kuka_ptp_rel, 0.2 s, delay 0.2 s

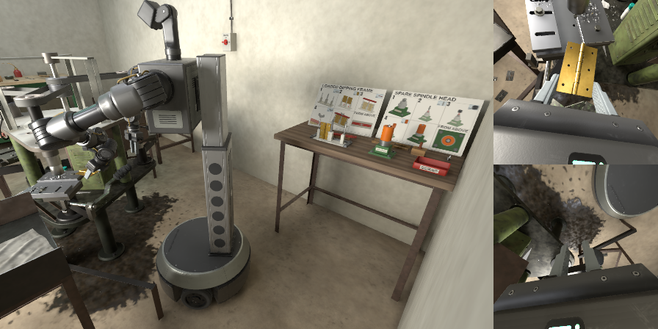R joints 87 29 -121 122 -56 -22 117, 404 -181 752, 8 11 -99, -86 51 -1, 26. L joints 70 13 -112 101 -43 -63 -34, 530 38 720, 65 -16 -74, -23 -97 0, 62. Torso joints 686. Base. Camera -316 1129 1330, 5 -90 -44, -100 -5 0

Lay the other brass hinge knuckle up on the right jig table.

R: PTP_REL {A1 0.03, A2 -0.10, A3 0.01, A4 0.02, A5 -0.06, A6 0.00, A7 0.14}
L: PTP_REL {A1 -1.01, A2 -1.66, A3 0.63, A4 -4.29, A5 0.45, A6 0.51, A7 0.13}
L: GRIP(56.7)
